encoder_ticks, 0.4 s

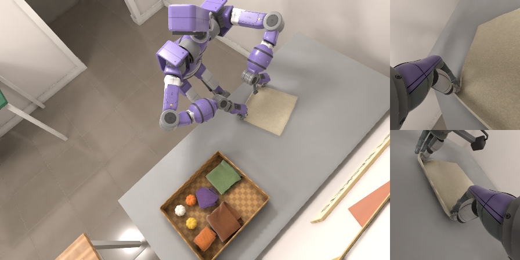R joints 108 63 -105 131 43 -46 46, 421 -125 29, -1 0 -100, 78 63 0, 0, tips 15 41 125, 21 54 127, 3 54 127, -13 47 122. L joints 128 15 -124 110 83 -96 152, 415 113 29, -22 11 -97, -47 -88 0, 0, tips 12 -37 125, 17 -53 126, 3 -51 126, -13 -47 122. Torso joints 387. Base. Camera 827 -675 1311, -40 22 -89, 77 61 -19
3280,2759,856,3538,2536,1525,2575,0,15,41,125,21,54,127,3,54,127,-13,47,122,3507,2216,636,3300,2991,954,3774,0,12,-37,125,17,-53,126,3,-51,126,-13,-47,122,387,0,0,2048

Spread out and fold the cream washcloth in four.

3280,2759,856,3538,2536,1524,2575,0,18,64,114,20,37,120,4,46,123,-13,47,122,3506,2225,634,3335,2988,949,3800,0,15,-42,123,21,-52,125,5,-54,125,-13,-54,122,387,0,0,2048
